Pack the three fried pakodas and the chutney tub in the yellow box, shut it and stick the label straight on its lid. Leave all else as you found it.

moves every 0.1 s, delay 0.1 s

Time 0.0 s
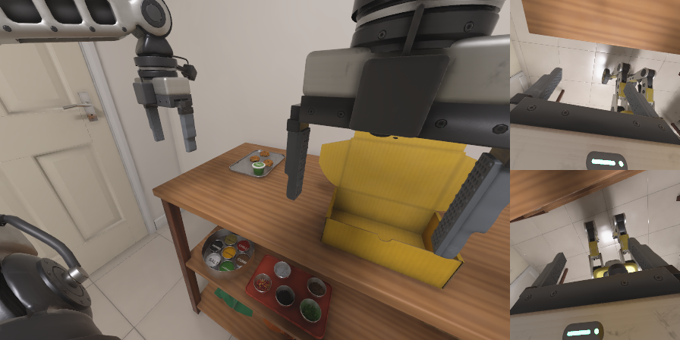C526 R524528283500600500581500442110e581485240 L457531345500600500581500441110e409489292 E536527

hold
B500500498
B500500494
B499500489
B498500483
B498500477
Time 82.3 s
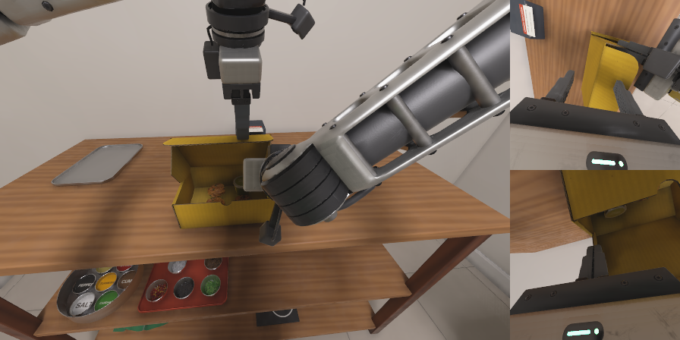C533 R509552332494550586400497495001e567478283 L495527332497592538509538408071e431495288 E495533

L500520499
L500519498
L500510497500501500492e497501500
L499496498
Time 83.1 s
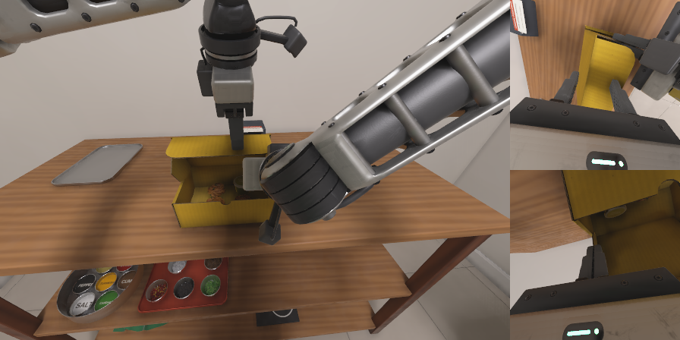C533 R509552332494550586400497495001e567478283 L491530329497593537509537408049e426496288 E495533

L488495496
L494497498
hold
hold
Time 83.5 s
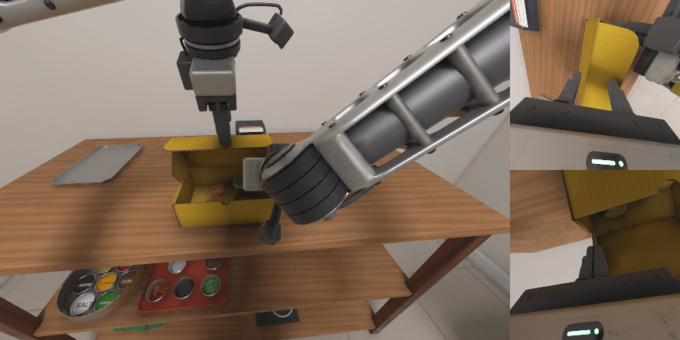C533 R509552332494550586400497495001e567478283 L488529328497593537508538408049e423496286 E495533

hold
R500500500500500500513
hold
hold
hold
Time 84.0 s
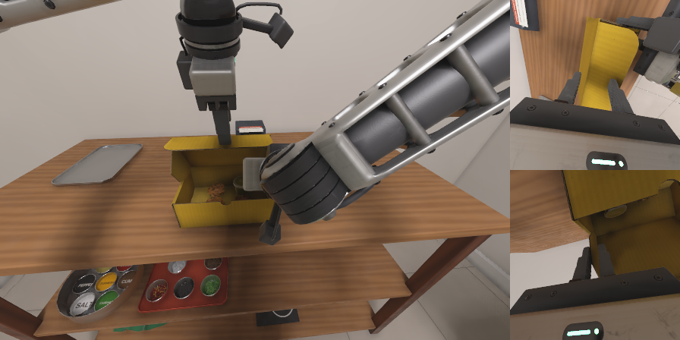C533 R509552332494550586400497495014e567478283 L488529328497593537508537408049e423496286 E495533

R501500494e498497496
R502499485e496494493
R509501480497500501500e508495492
R521506482492500501500e529500491
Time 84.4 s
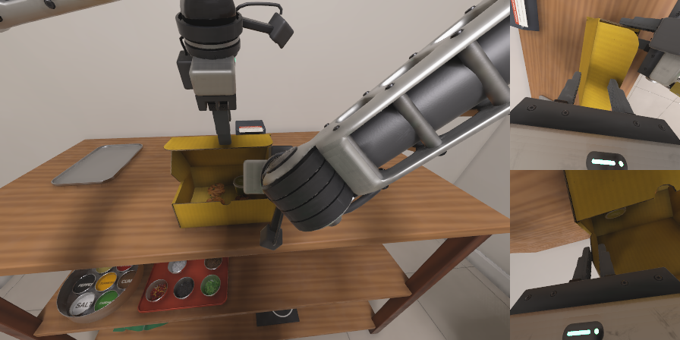C533 R510552328494551586400497495014e568476281 L488529328497593537508537408049e423496287 E495533

R530511491486500502503e551512494
R534514502483499503500e566528499
R530513516482498504526e567541502
R522506529482498504500e550538501
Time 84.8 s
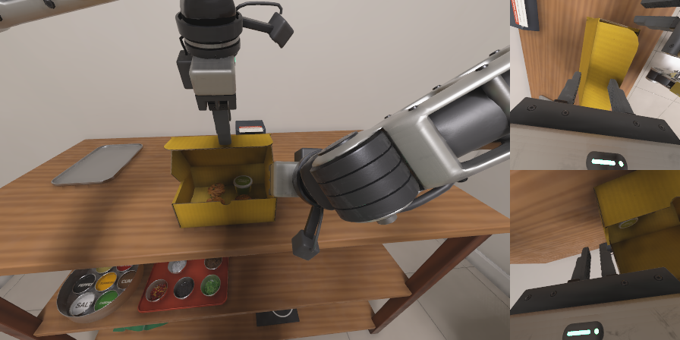C533 R521556325492565576400493495017e586481280 L488528328497593537508538408049e423496287 E495533

R513499537482498504521
R504495541482498504500
R496494542483497504520
R489494542483496504500
